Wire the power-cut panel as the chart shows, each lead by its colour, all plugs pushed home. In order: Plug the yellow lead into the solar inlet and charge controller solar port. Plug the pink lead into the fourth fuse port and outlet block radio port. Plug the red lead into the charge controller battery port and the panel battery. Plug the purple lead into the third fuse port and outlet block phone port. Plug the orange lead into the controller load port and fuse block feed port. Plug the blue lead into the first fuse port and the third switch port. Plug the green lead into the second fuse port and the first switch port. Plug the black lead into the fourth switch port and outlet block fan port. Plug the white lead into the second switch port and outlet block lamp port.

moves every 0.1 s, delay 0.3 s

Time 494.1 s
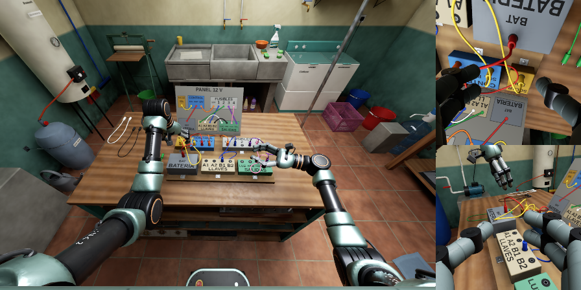C548 R538629352405505532532501595032t500475646i512524646m488524646e586624254 L450634376504596528400505498059t500539646i512462647m488462646e446610287 E500548

hold
hold
R499499499
L500500499
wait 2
L500499498
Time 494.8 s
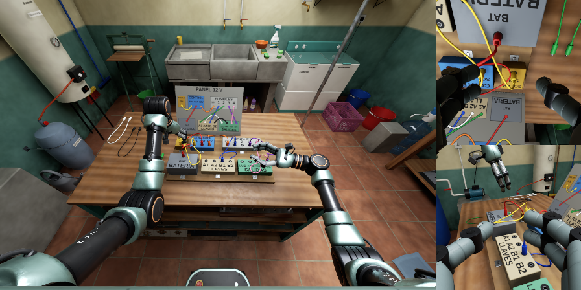C548 R538629353405504532532500595032t500475646i512524646m488524646e585624254 L449633376500596528400500502059t500539646i512462647m488462646e446610287 E500548

hold
Lt500501500
Lt500506501i500495501m500494501
Lt500517503i500483503m500483503
Lt500527502i500476502m500473502
Lt500531499i500469499m500473500
Lt500521497m500480498
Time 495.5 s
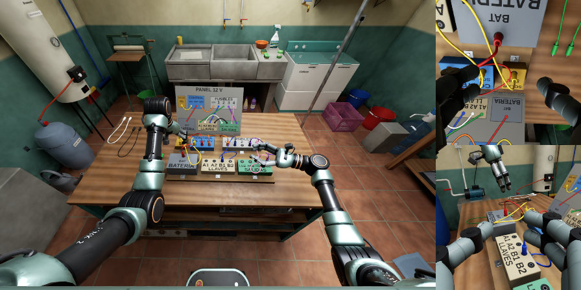C548 R538628353405504532532500595032t500475646i512524646m488524646e585624254 L449634376500596528400500502070t500544647i512457648m488457648e446610287 E500548

Lt500511497m500488497
hold
Lm500497499
hold
B504506500
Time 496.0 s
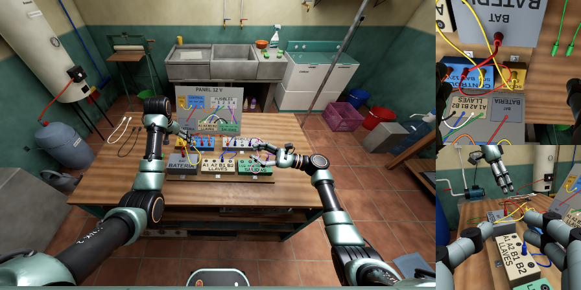C548 R538628353405504532532500595032t500475646i512524646m488524646e585624254 L449634376500596528400500502126t500574646i512427647m488428647e446610287 E500548

B512517499
B521528498
B528538498
B533545498
B536549498
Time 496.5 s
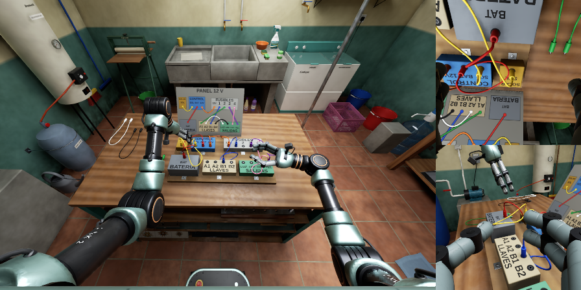C548 R537628354405503532532500595032t500475646i512524646m488524646e583624257 L448633377500596528400499502126t500575645i512427647m488426646e444610289 E500548

B536549497
B535548497
B531542498
B525533499
B517523499
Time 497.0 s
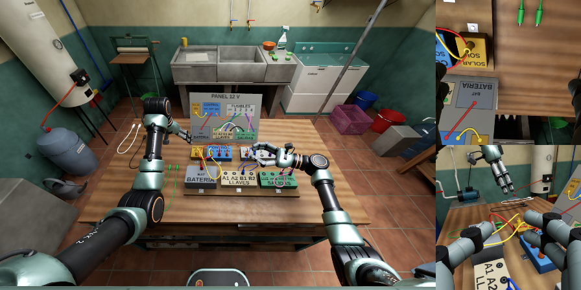C548 R538629352405504532532500595032t500475646i512524646m488524646e586624254 L449634376501596528400500502126t500575645i512427647m488426646e447610286 E500548

B509512499
hold
hold
hold
hold
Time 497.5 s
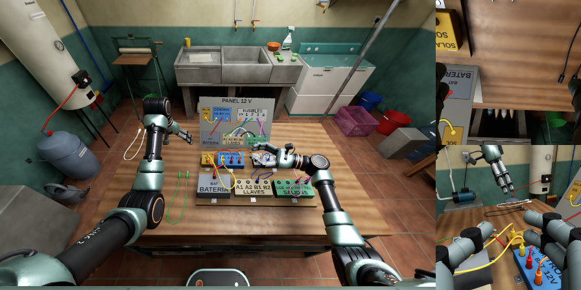C548 R538628352405504532532500595032t500475646i512524646m488524646e587624252 L450634375501596527400500502126t500575645i512427647m488426646e448610285 E500548

hold
hold
hold
hold
hold
